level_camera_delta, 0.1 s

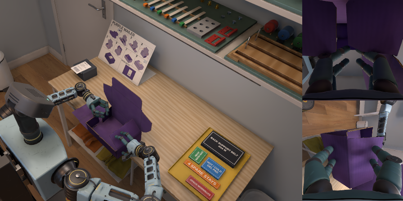R -52 1161 770, -62 50 60, -36 -87 35, 89, tips 19 -53 131, 19 52 131, -19 53 131, -19 -53 131. L -168 1148 956, 71 12 -69, 70 -1 71, 11, tips 18 14 130, 19 -13 130, -19 -16 130, -19 17 131. Base. Camera 2031, 6 73 68, 100 -8 0

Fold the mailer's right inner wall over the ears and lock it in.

R491517511483500482501t500500500i500501501m500501500r500500500 L500506500498500500506t501503501i500496501m500500500r500499500
